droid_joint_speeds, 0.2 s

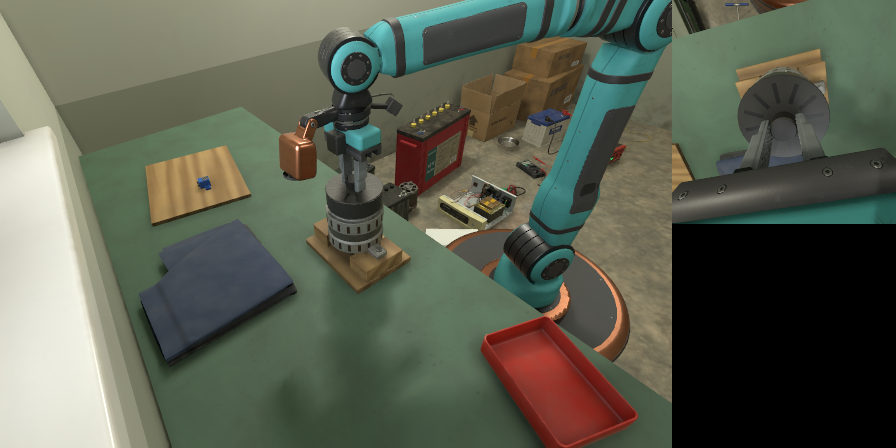R joints 41 -7 103 0 84 -22, 459 -347 997, 0 0 -100, 34 94 0, 31. Base. Camera 959 -13 1391, -61 -47 -64, -57 82 -7

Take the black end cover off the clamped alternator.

[0.00, -0.01, -0.11, 0.00, 0.11, 0.00, 1.00, 0.000, 0.000, 0.00]
